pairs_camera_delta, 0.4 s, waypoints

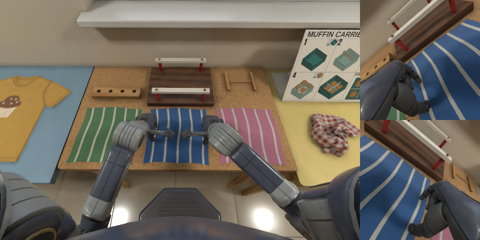R 98 55 669, -5 50 87, 4 -87 50, 39, tips 15 10 124, 15 85 126, 7 43 74, -10 40 66, -21 39 59. L -104 49 672, 5 50 86, -4 87 -50, 28, tips 15 -16 124, 15 -75 125, 6 -44 72, -10 -40 64, -21 -39 57. Base. Head 0 60. Camera 622, 0 -50 -87

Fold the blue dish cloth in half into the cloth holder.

R: position x=+0 y=+1 z=+3 rotation rx=-0.3 ry=+0.1 rz=-0.1 grip=-27 thumb thumb_x=+1 thumb_y=+19 thumb_z=-2 index index_x=+1 index_y=-19 index_z=-2 middle middle_x=+0 middle_y=+0 middle_z=-4 ring ring_x=+0 ring_y=+0 ring_z=-4 little little_x=+1 little_y=+0 little_z=-4 | L: position x=+0 y=+2 z=+2 rotation rx=-0.5 ry=-0.5 rz=-0.3 grip=-28 thumb thumb_x=+1 thumb_y=-20 thumb_z=-3 index index_x=+2 index_y=+17 index_z=-3 middle middle_x=+0 middle_y=+0 middle_z=-5 ring ring_x=+0 ring_y=+0 ring_z=-5 little little_x=+0 little_y=+0 little_z=-3 | base forward=+0 left=+0 turn_left=+0.0 | head pan=-0.5 tilt=-0.2
